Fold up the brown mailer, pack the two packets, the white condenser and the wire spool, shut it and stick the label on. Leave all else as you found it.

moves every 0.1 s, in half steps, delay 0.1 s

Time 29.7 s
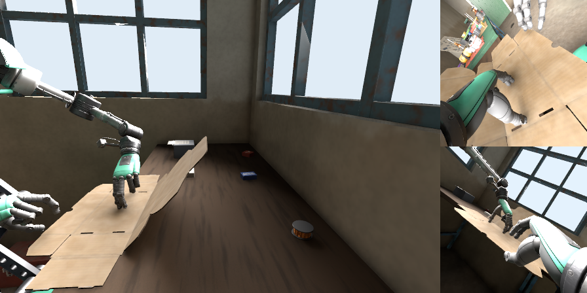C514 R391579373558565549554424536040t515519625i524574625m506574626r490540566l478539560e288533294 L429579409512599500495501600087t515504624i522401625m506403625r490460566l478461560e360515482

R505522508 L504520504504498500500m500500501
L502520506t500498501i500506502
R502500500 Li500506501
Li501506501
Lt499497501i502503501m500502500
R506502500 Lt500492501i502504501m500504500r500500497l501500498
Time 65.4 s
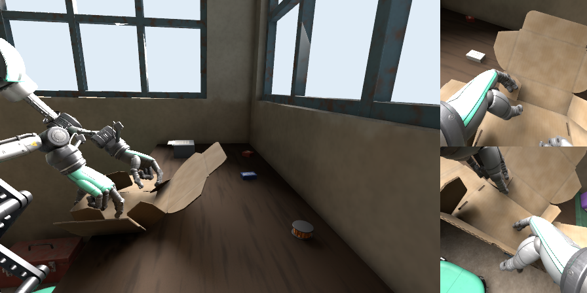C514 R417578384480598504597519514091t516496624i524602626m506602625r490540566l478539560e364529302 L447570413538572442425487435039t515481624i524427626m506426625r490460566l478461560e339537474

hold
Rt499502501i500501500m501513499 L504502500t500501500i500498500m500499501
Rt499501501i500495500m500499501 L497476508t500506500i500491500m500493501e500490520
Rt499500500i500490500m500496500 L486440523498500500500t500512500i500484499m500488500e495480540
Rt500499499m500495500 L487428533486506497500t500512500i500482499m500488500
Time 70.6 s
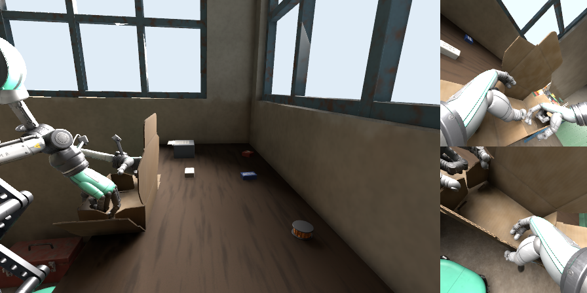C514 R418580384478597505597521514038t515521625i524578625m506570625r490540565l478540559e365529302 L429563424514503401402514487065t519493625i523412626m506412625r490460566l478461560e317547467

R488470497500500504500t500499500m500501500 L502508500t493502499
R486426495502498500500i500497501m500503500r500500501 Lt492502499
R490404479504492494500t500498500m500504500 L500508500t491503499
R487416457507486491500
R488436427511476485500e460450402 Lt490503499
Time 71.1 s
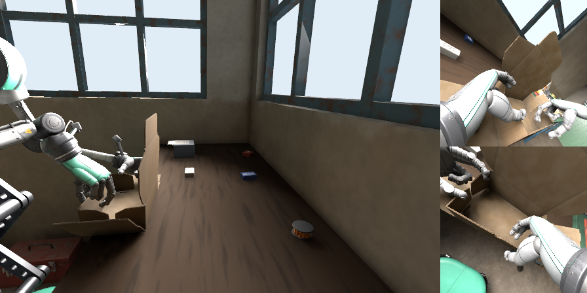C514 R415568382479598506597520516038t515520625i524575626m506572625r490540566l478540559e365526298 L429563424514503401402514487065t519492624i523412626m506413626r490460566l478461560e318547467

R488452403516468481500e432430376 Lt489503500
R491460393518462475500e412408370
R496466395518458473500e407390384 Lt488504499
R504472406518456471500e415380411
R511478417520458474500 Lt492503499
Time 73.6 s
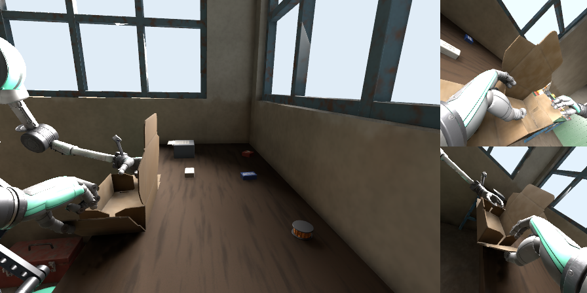C514 R430558349513587547526451583040t515519625i524574626m506574625r490540566l478540559e347512272 L429564424514503401402514487063t520491625i523413626m507413625r490459565l478460558e318547467

R505468563473470506500
R503472566474470504500e573490544
R500480570474470502500e570490550
R500488570472474502500t500501499e568490556
R498496572470476500500e565490562
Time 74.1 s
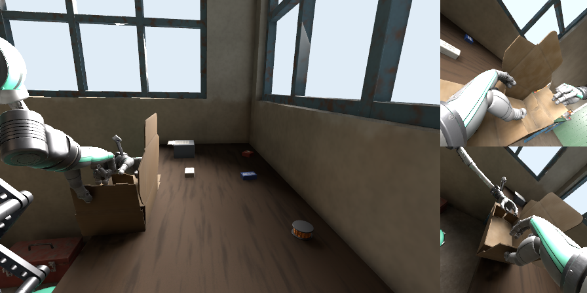C514 R430551365499596528503472596041t515519625i524574626m506574625r490540566l478540559e364510282 L429564424514503401402514487063t520491625i523413626m507413625r490459565l479461559e318547467

R496506572466480497500
R494520570462484497500
R495532562468490497500t499503500
R494544554482494497500
R495538536t499506500
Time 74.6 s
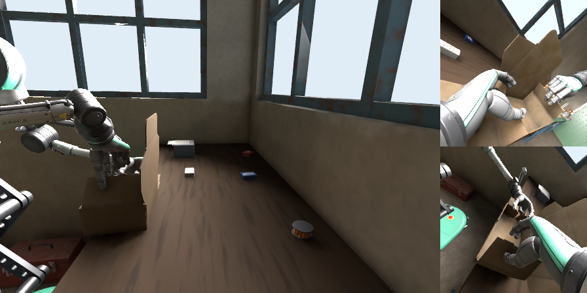C514 R429554381498600498487502599044t515515624i524574626m506574625r490540566l478540559e379508299 L429564424514503401402514487063t520491625i523413626m507413625r490459565l479461559e318547467

R497520518498498500500t499507500
Rt500507500
R500502502t500506499
Rt500506499
hold
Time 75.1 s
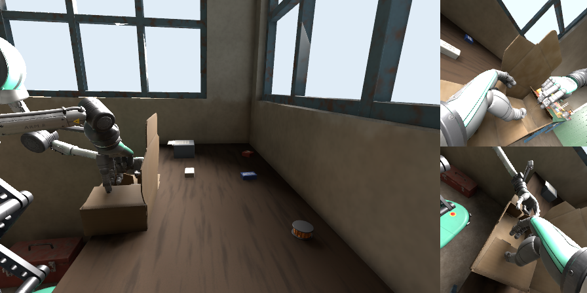C514 R428559386498600494485506599040t514519625i524574626m506574625r490540566l478540559e381509303 L429564424514503401402514487063t520491625i523413626m507413625r490459565l479461559e318547467

hold
R502496496504500500500t501503500
R508472471520502504500t501497500i500505500m500506500
R517446441534502505500t501489500i500511500m500511500
R521444417542500505500t501485500
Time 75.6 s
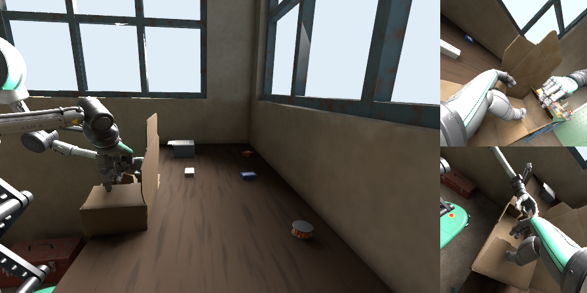C514 R429557384498600499485500599038t515522624i524575626m506575625r490540566l478540559e379509301 L429564425514503401402514487063t520491625i523413626m507413625r490459565l479461559e318547467

R522458407544500506500t500486500
R520476399544500508500t500491500e458508452
R519490395544500508500t499498500e461508463
R517500393544500508500t500502500e468512475
R517508391540502507500
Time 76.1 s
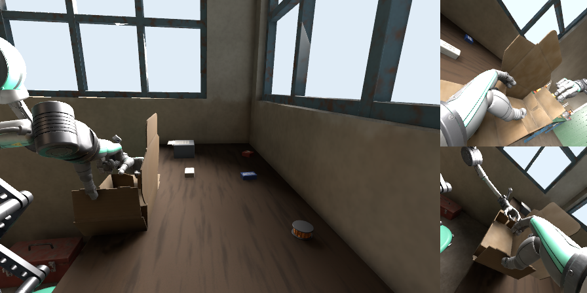C514 R433547362493593537487463592065t515505624i524585626m506585625r490540566l478540559e369511287 L429564424514503401402514487063t520491625i523413626m507413625r490459565l479461559e318547467

R517516393536502507500
R516522397532500505500
R514524407528500504500t500501500
R513520417524500504500
R509516435518498503500
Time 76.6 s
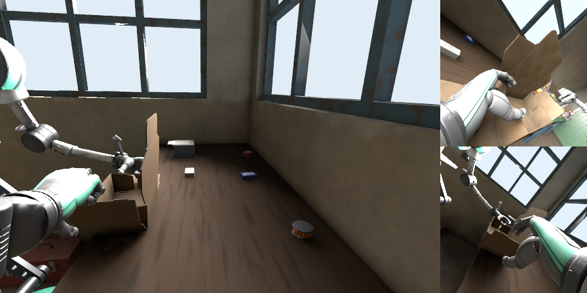C514 R437550336490576564490435576063t515507624i524585626m506585625r490540566l478540559e368514289 L429564424514503401402514487063t520491625i523413626m507413625r490459565l479461559e318547467

R505510466510498501500
R501504492
R500500500
hold
Lt495497500i500503500m499504500
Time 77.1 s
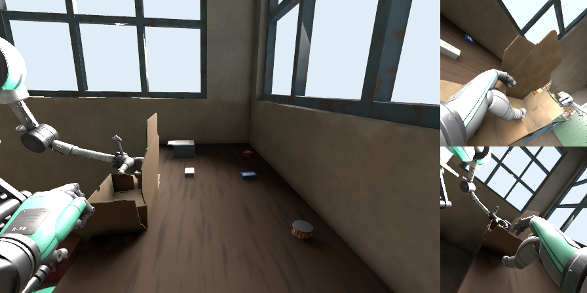C514 R439552327489570571491429569062t515508624i524585626m506585625r490540566l478540559e374512295 L429564424514503401402514487063t520491625i523413626m508413625r490459565l479461559e318547467

L502506500t496493500i500505500m499506500r500500497l500500498
hold
Lt496497500i500502500m499503500l500500497
Lt496501500i500499500m499501500r500500497
Lt497503500m499500500l500499498
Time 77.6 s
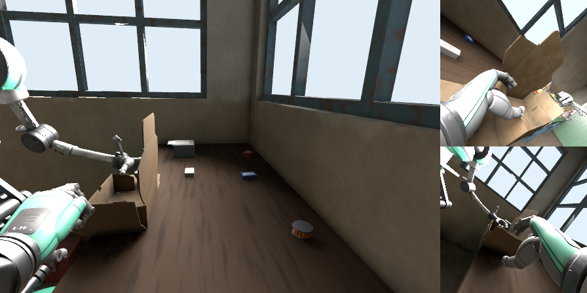C514 R439552327489570570491429570062t515508624i524585626m506585625r490540566l478540559e374512295 L429564424514503401402514487054t519486625i523418626m508417626r490459563l479460556e318547467

Lm499499500r499500499
R501508508 Lt497503500i500499500r499500501l500500501
R502524526 Lt497503499i500499500r500500502
R502540544500498502500 Lt497503499r500500502l500501502
R502550548 Lr500500502
R502546550500498500500 Lt496503500i500499500l501500501
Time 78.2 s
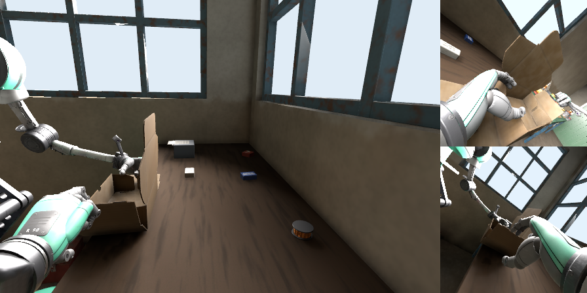C514 R439557332488570570491429569062t515508624i524585626m506585625r490540566l478540559e375514298 L429564424514503401402514487057t519488625i523416626m508415626r490459563l478460557e318547467

R496536550 Ll501500501
R493520556502500500500 Lr500500501
R491504559504500500500e475524486 Lm499500500l500500501
R491494565506500500500e475522484
R488496567e477522490
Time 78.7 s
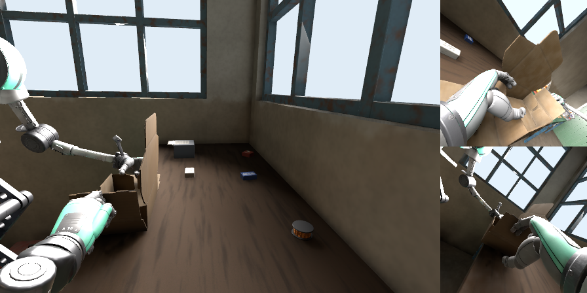C514 R438564346487569571490428568062t515508624i524585626m506585625r490540566l478540559e374519302 L429564424514503401402514487059t519489625i523415626m508415626r490460564l479461558e318547467

R488502569500500500500e480520496
R490506569494500498500i500500499e484516499
R488512569484500497500e486512495 Lr500500501
R490516567472500496500e491504491
R491518559470500496500e495498492
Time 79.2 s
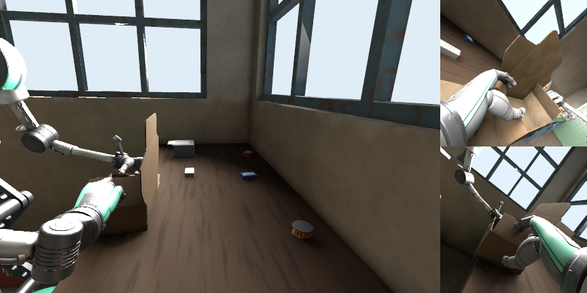C514 R435565364487572569489430571061t515508624i524585625m506584625r490540566l478540559e370523301 L429564424514503401402514487059t519489625i523415626m508415626r490460565l479461558e318547467

R495512534480500496500m501502500e498498496
R497504510e498498496
hold
hold
R502500502482500497500t500505500i500495500
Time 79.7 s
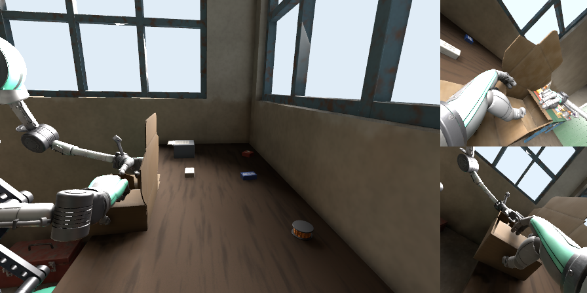C514 R433567372489581558488441580063t515508624i524585625m507587625r490540566l478540559e369523300 L429564424514503401402514487059t519489625i523415626m508415626r490460565l479461559e318547467

R502498506462500493500t500511500i500489500
R500496506453500488500t500513500i500487500
R500500504453502486500t499500500i500499500
R502504506459502481500t500505500i500499500m499496500r500500499
R502510506466502477500r500500498l500500499
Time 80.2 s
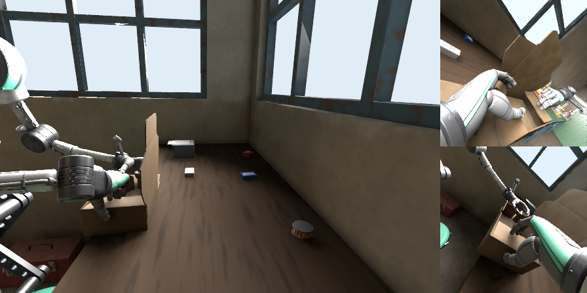C514 R433568372495595531485468594051t515516625i524578625m507586625r490540566l478540559e371518295 L429564424514503401402514487059t519489625i523415626m508415626r490460565l479461559e318547467

R502514504472502476500t500507499i499496500m500495500l500500498
R502514502476502476500t500504499i499497500m500497500r500500498
R502516500474504478500t500505499i499495500m500496500e501484488
R504518500474506478500i500495500m500496500l501500499e505482492
R504516500474506476500i500495500
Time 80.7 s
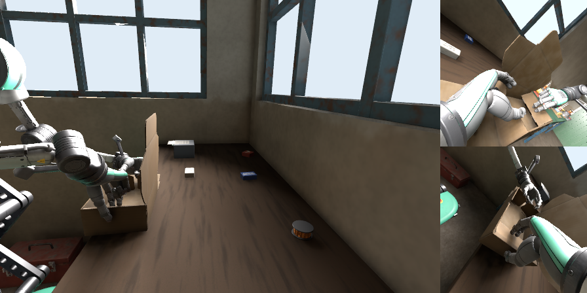C514 R434571371516599505484497599044t515520624i523578625m506580625r490540563l478540557e371513292 L429564424514503401402514487059t519489625i523415626m508414625r490460565l479461559e318547467

R504516500476506476500t500504500i500495500m500497500
R504520500474508476500t500504500r500500499
R504522498474510478500t500504500i500496500m500497500
R502514500483506485500t500504500i500496500m500497500
Rt500504500i500496500
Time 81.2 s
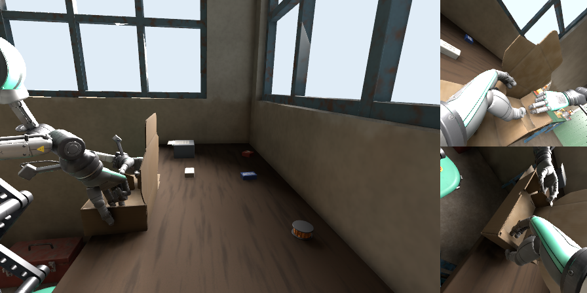C514 R435575371535592481493523597034t516525624i524572625m506576625r490540563l479540557e372512292 L429564424514503401402514487059t519489625i523415626m508414625r490460565l479461559e318547467

Rt500504499m500497499r500501499l500500499
R502502498t500507498i499496499m500496499
Rt500508498i499495499r500501498l500501498
Rt501508499i499494499m500497500r500501498
R502500504t501509499m500497500r500501498l500501498
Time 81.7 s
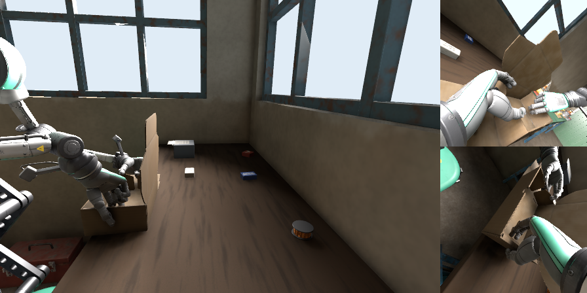C514 R435576370538590479494525597028t515527623i523570625m506571624r490541561l479540556e372512292 L429564424514503401402514487059t519489625i523415626m508414626r490460565l479461559e318547467

Rt501510498i500494499
R502500502t501512497i500493499m500496499
R500500500t501514496i499492498m500496499
R500500498t501515496i499491498
Rt501516496i499490498m500496499
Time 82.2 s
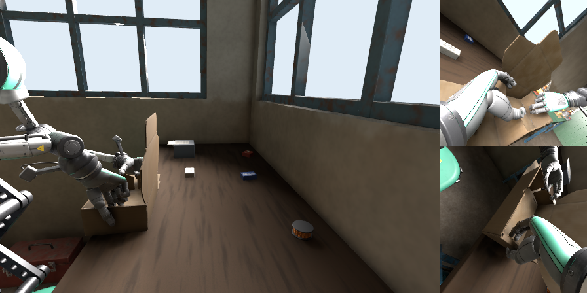C514 R435576370538590479494525597024t515528624i524568625m506567624r490542560l478541554e372512292 L429564424514503401402514487059t519489625i523415626m508414626r490460565l479461559e318547467

R502500496t502517496m500495499
R502502494t502518494i499489497m500494498r499500499
R502502494t502519494i498487497m500492498
R502502494t502520493i498486496m499491497l500500499
R502502494
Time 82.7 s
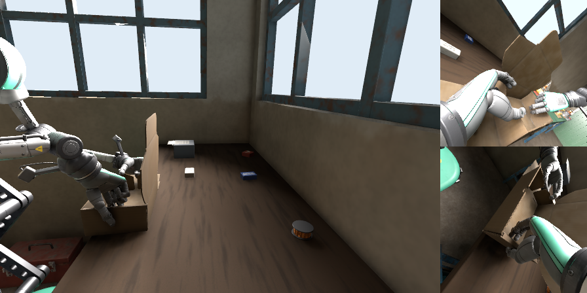C514 R436576370538590479494525597022t516531624i524568625m506567624r490542559l478541554e372512291 L429564425514503401402514487059t519489625i523415626m508414625r490460565l479461559e318547467

R503502492498502500500t502521493i498485496m499490497r500500499
R503502492
R503502492t503522492i498485495m500490496r500501499
Rt503521492i498485495m500490496r500501499l500501499
R500500498t503520492i498485495m500490496
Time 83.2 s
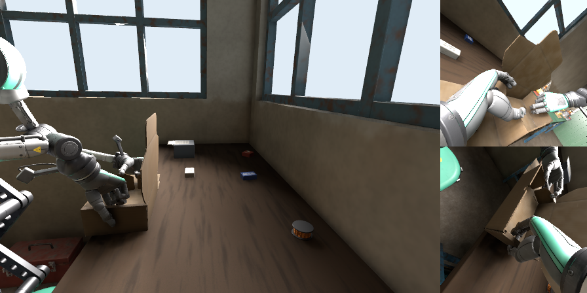C514 R436576368538590478495525597011t515537622i523563625m506563623r490542558l478541553e371511291 L429564424514503401402514487059t519489625i523415626m508414626r490460565l479460559e318547467

Rt503519493i499486496m500491497r500500499
Rt503519492m500492497r500500499
Rt503520492i499487496m500491497l501500499
Rt503522490i498486495m499490496r500501499
R500500502504498502500t502519492i498488496m499492497
R500500498518492503500t502516494i498490497m499494498
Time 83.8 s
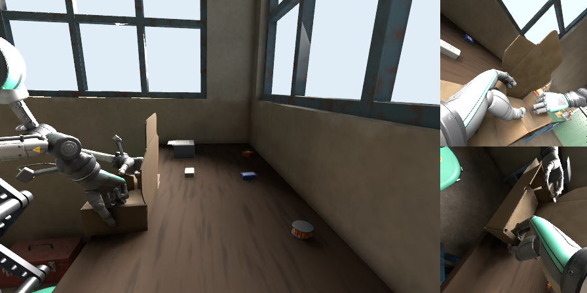C514 R436576368538590479494525597005t515539622i524559624m506559623r490543556l478542551e371511290 L429564424514503401402514487059t519489625i523415626m508414626r490460565l479461559e318547467

R500500496528488504500t502513496i499492498m500496499
R500506496528490504500t501511497i499493498m500497499
R500512496524492504500t501509497
R500518498518492503500t501509497i499494498m500498498 L502506500
R500522496514494503500t502509497i499496498m500499499
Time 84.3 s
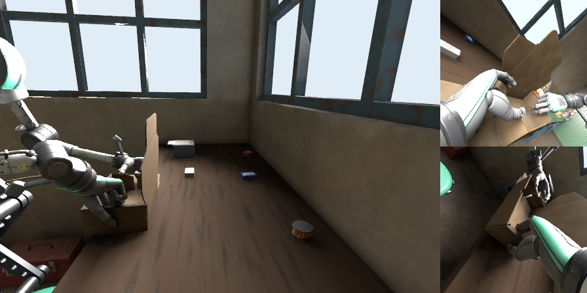C514 R436576368536593501486504599005t515537623i523557625m506558623r490544556l478542551e367512287 L429564424514503401402514487059t519489625i523415626m508414625r490460565l479461559e318547467

R500526496i499497499
R500530496t502510497i500498499m500501501
R500532496t501511497i500498499
R500534496
R498534494t501511497
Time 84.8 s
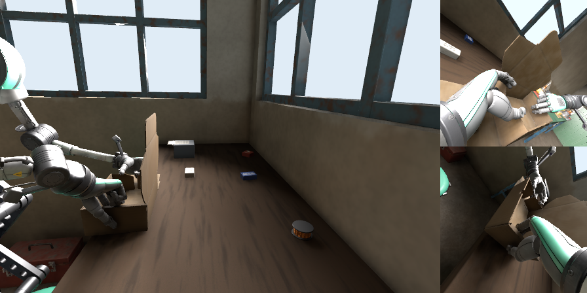C514 R436576369537593506484500599007t515535624i523556624m506558623r490544556l478542551e366514287 L429564425514503401402514487059t519488625i523415626m508414626r490460565l479461559e318546466

hold
hold
R498534494
R498536494
hold
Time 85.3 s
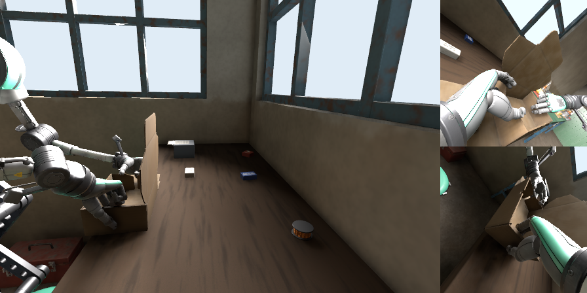C514 R436577369537593506484500599007t515534624i523555624m506558623r490544555l478542551e366514287 L429564425514503401402514487059t519488625i523415626m508414626r490460565l479461559e318547466

hold
R499538492
hold
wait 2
R498528494t501510497 Lt496500500i500503500m499505500
R498518496500500504500t500504499 L504504498t497493499i500506500m499508499r500500499
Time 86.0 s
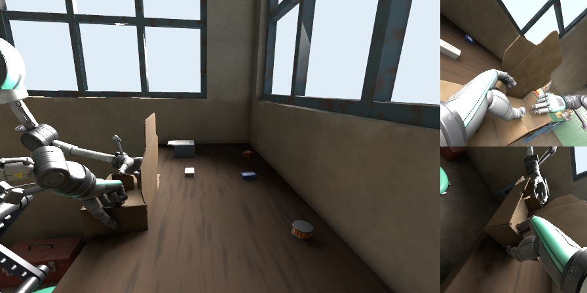C514 R436577369537593506484500599008t515534624i523555623m506558623r490544555l478542551e366514287 L429564425514503401402514487059t519488625i523415626m507414626r490460565l479461559e318547466

R498512498t500499500i500501500 L502496496t497482497i500511499m499513498r500500497l500500498
R498500500502500502500m500501500 L498486494t499471494i499515498m499516496
R498474500t500498500i500502500m500503500 L496474498504498500500t500470492i499516497m499517496r500500497l501500497
R500448500t500498500i500503500m500503500 L494468505512496503500t501481495i499513498m499512498r500500497l501499498e479486538
R502430500t500495500i500505500m500505500 L487472515527490508500t498518504i501494501m500494503r500500502l500500502e466468569
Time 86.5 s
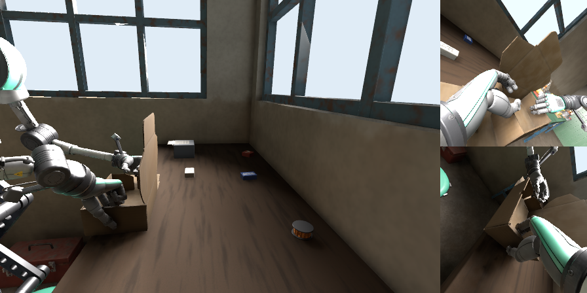C514 R436575369536593506484500599010t515533624i523557624m506559623r490544556l478542551e366513286 L429561424514505401402513487016t517463620i523431624m506432622r490460562l478460556e316546468

R500434502500502500500t500493500i500509501m500507501r500498503l501498503 L478482522541486511500r500500502e462446597
R500458506500506502500i500509501r500499503l501498505 L481488516536488507500i501490502l500500503
Rt500496500i500507501m500505501r500499505l500499504 L491496507r500500502l500500502
Rm500503501r500499503l500499502 L500500500504498500500r500500502
R502502498i500502501r500497504l500500503 Lr500500502
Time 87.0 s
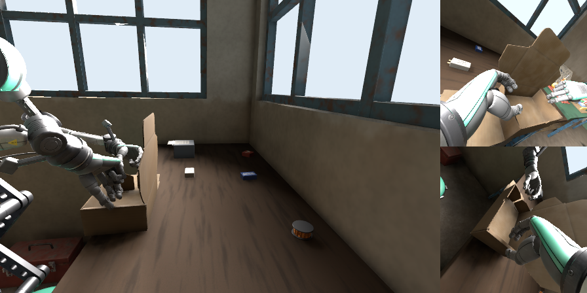C514 R436563369536593505487500599027t515525624i523567624m506568624r490542560l479540555e367509284 L425558427522529407403511481039t515480624i524426625m506426625r490460564l478460559e309537485

Rr500498504
Rl500501503
R500498502500502500500r500500502l500500502 L498498502502500500500
R499490508502512506500r500500502 L491498509516496501500
R499480514501522512500 L485498517534490505500e509420585
